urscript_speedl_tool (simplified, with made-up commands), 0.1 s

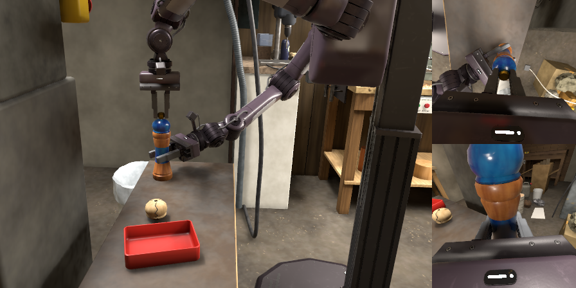R -168 402 1049, -81 17 -56, -57 0 82, 40. L -153 272 1058, 0 100 1, -100 0 -8, 20. Base. Camera 1195, 1 32 95, 100 -3 0

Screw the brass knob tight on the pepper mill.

right: speedl(in_tool([0.000, 0.000, 0.000, 0.00, 0.00, 0.00]), a=5)
right: rq_move(185)
left: speedl(in_tool([-0.004, -0.001, -0.009, -0.01, -0.01, 2.10]), a=5)
left: rq_move(255)
set_base([0.000, 0.000, 0.00])
